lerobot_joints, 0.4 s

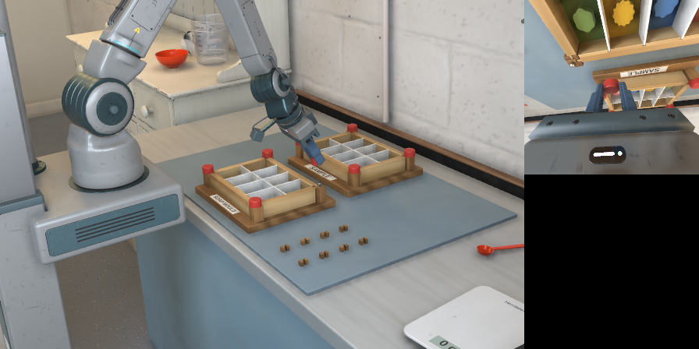R joints -8 35 -16 130 -32 -16 36, 546 -49 110, 49 -4 -87, 10 100 1, 26. Torso joints 549. Base. Camera -344 -1343 742, 46 80 -39, 85 -52 -5
{"j1.pos": -8.2, "j2.pos": 34.7, "j3.pos": -16.3, "j4.pos": 129.9, "j5.pos": -31.9, "j6.pos": -15.8, "j7.pos": 36.0, "grip.pos": 24, "t1.pos": 548.7, "forward.pos": 0.0, "left.pos": 0.0, "turn_left.pos": 0.0}

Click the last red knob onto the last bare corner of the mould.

{"j1.pos": -3.7, "j2.pos": 35.3, "j3.pos": -19.8, "j4.pos": 134.5, "j5.pos": -31.7, "j6.pos": -22.1, "j7.pos": 33.7, "grip.pos": 15, "t1.pos": 548.6, "forward.pos": 0.0, "left.pos": 0.0, "turn_left.pos": 0.0}
